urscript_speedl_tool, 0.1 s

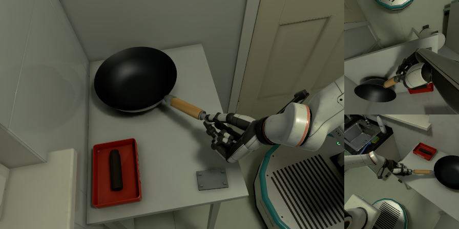R 65 681 415, -71 26 65, 9 95 -29, 0, tips 21 62 174, 34 77 177, 6 75 177, -14 61 80, -31 59 72. Base. Camera 1611, -7 84 54, 100 8 0

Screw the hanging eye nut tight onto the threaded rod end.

speedl(in_tool([-0.004, 0.003, 0.000, 0.00, 0.00, 0.00]), a=5)
rq_move(255)
set_thumb([0.000, 0.000, 0.000])
set_index([0.000, 0.000, 0.000])
set_middle([0.000, 0.000, 0.000])
set_ring([0.000, 0.000, 0.000])
set_little([0.000, 0.000, 0.000])
set_base([0.000, 0.000, 0.00])
